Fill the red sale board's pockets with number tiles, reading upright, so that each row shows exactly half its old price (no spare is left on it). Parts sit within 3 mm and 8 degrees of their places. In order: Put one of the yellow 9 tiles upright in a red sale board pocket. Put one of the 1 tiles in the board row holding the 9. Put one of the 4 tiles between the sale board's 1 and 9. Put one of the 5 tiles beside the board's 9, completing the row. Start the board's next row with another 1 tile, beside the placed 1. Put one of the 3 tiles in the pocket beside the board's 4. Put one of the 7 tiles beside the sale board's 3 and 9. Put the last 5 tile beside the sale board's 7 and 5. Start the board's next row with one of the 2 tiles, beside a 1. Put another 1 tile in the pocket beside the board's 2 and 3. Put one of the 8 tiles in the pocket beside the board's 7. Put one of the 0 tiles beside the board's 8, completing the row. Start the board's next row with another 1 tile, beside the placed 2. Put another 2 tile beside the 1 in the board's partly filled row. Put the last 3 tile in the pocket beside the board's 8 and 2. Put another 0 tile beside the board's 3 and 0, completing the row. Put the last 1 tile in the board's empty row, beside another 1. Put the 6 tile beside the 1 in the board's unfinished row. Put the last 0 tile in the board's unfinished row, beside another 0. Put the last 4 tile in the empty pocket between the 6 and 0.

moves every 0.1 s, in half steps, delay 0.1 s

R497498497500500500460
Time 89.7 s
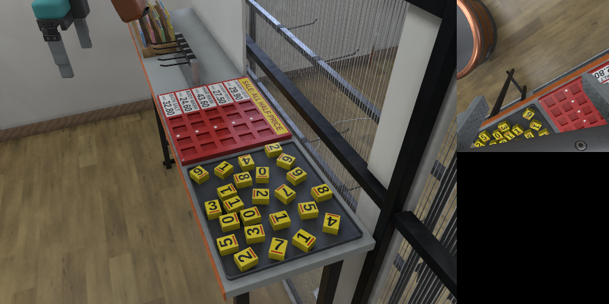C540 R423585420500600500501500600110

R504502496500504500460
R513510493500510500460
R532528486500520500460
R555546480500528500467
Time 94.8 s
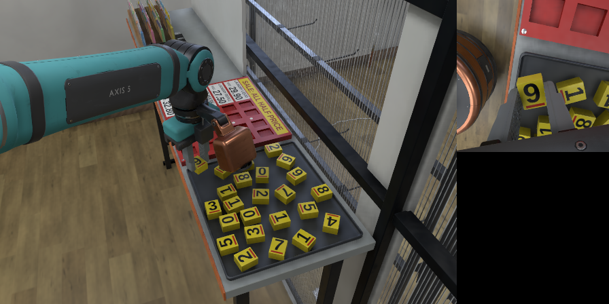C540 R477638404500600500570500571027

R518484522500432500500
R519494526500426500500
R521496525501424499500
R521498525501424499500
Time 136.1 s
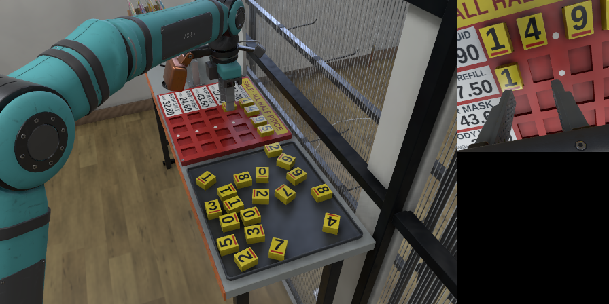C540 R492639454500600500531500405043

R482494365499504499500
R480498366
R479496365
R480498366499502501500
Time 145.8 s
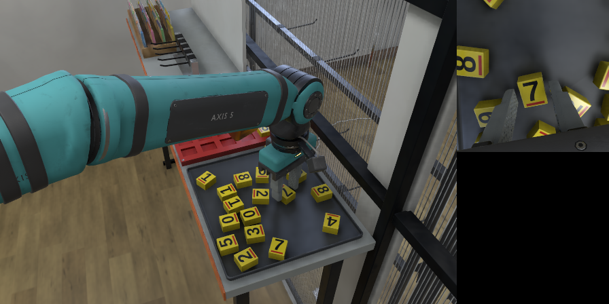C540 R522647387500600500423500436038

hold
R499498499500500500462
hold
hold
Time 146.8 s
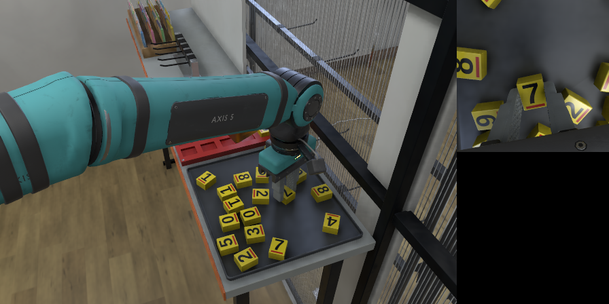C540 R522646387500600500423500436027

R492446514500490500500
R484460543500474500500
R475474570500458500500
R466486594500444500500
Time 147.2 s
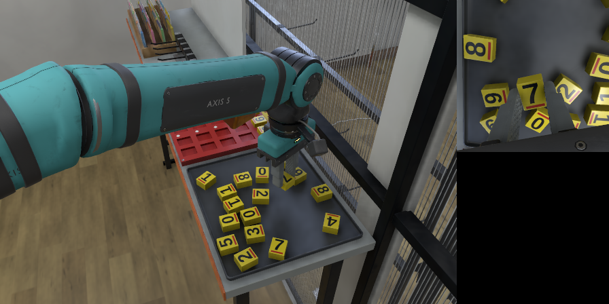C540 R520638391500600500430500429027

R461492606500438500500
R460496610501438501500
R460496613501438501500
R460498613501438501500
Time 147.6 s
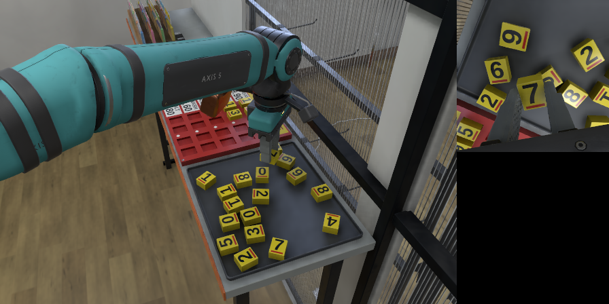C540 R513637410500600499461499408027

R460498613500438500500
R461502612501438499500
R461506609503438500500
R463516600501440501500
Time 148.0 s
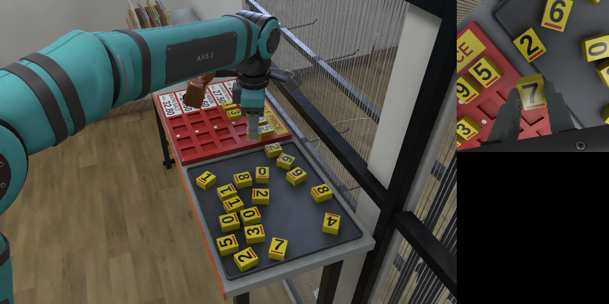C540 R506638430500600499499499400027

R467526587501444501500
R478530559500460500500
R488528530501478499500
R496516507
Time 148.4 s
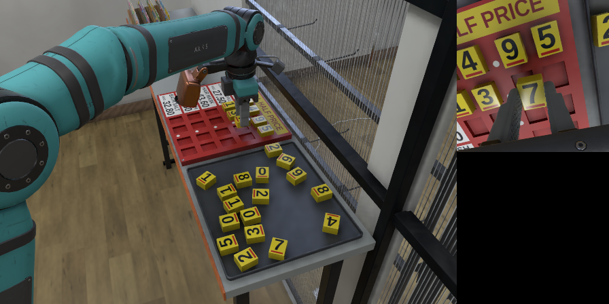C540 R501642445500600499530499405027

hold
R499500499
hold
hold
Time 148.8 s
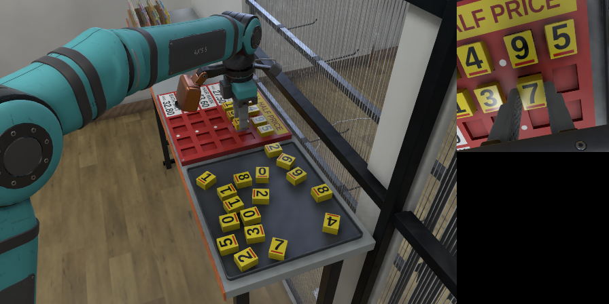C540 R501644445500600500531500405027

R499500499
R497504500
R497510500
R499512499
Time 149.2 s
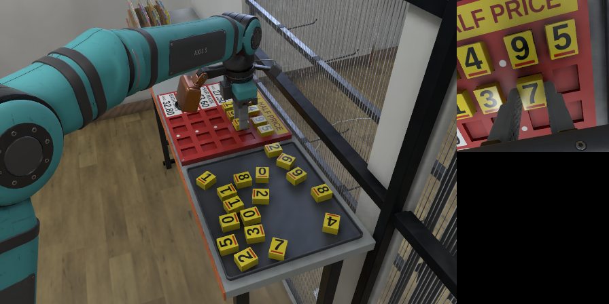C540 R501645445500600500531500405027

R497508497
hold
R497500497
hold
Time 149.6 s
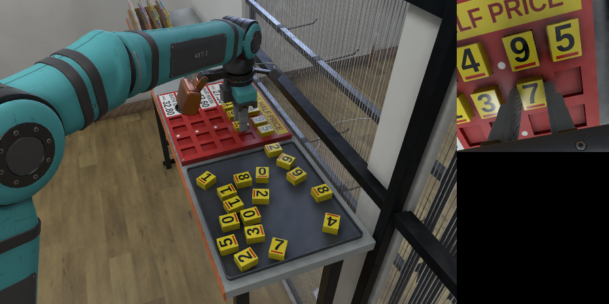C540 R501647445500600500531500405027

hold
R499498499500500500510
R499498499500500500505
hold
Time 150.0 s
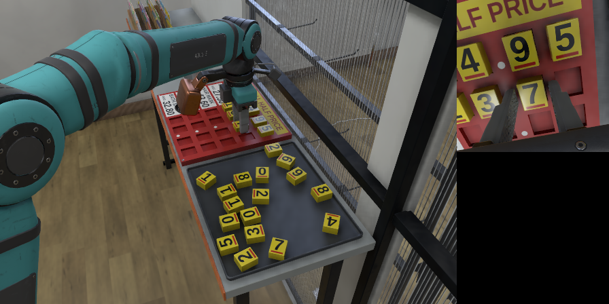C540 R501647445500600500531500405037

hold
hold
hold
R499488499
R499474499
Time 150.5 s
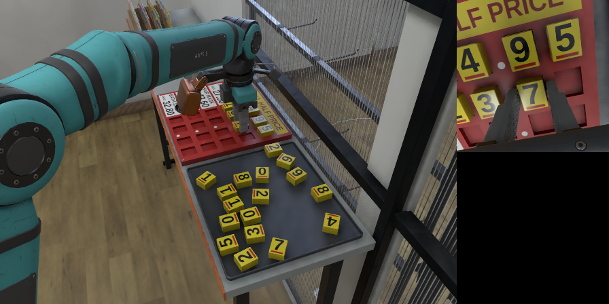C540 R501647445500600500531500405032

R498462490500504500500
R496456477500510500500
R493460449500526500511
R489470415500544500500
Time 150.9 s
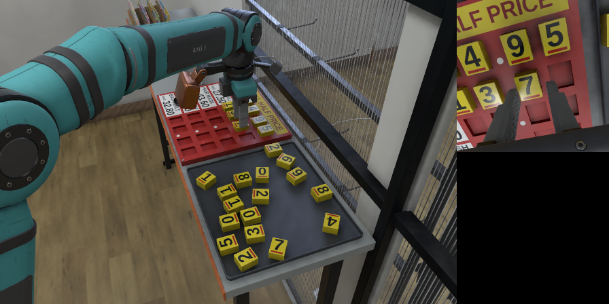C540 R501641442500600500525500403043

R484480386500558500500
R482490370500564500500
R482496368500564500500
R483498366500564500500
